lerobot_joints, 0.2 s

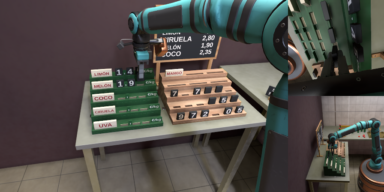R joints -44 9 96 0 75 109, 548 475 132, 0 0 -100, 91 42 0, 10. Camera -169 280 526, 80 20 -57, 25 -97 2
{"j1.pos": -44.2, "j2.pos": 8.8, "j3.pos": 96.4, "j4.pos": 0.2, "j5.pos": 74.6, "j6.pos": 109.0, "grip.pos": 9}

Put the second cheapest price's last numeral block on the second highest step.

{"j1.pos": -44.2, "j2.pos": 9.1, "j3.pos": 97.8, "j4.pos": 0.3, "j5.pos": 72.7, "j6.pos": 109.0, "grip.pos": 0}
